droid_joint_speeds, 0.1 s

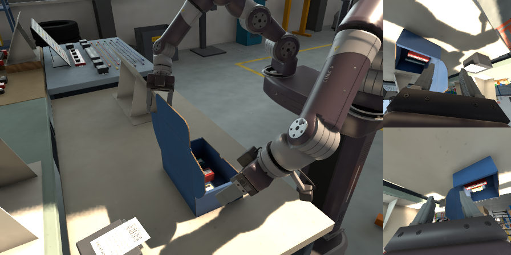R joints 19 47 -6 98 -123 -44 53, 570 -224 977, 36 49 -79, -88 47 -11, 60. L joints 19 51 -12 100 -123 -44 54, 572 226 978, 36 -49 -79, 88 47 11, 60. Torso joints 710. Base. Camera 834 581 1404, -37 -77 -52, -89 45 -3

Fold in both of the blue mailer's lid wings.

[-0.02, 0.91, -0.32, -1.51, -0.77, -1.47, 0.29, 0.36, -0.05, 0.89, -0.25, -1.60, -0.79, -1.48, 0.40, 0.36, 0.000, 0.000, 0.000, 0.00]
